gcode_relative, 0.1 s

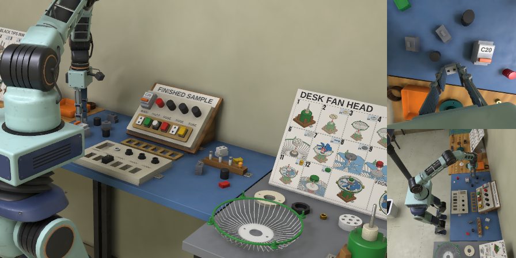R 537 335 39, 0 0 -100, -90 -43 0, 31. Base. Camera -805 -987 704, 79 50 -35, 54 -84 5

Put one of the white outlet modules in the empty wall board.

G91 G1 X-0.3 Y-0.4 Z3.0 A0.0 B0.0 C0.0 S0.0
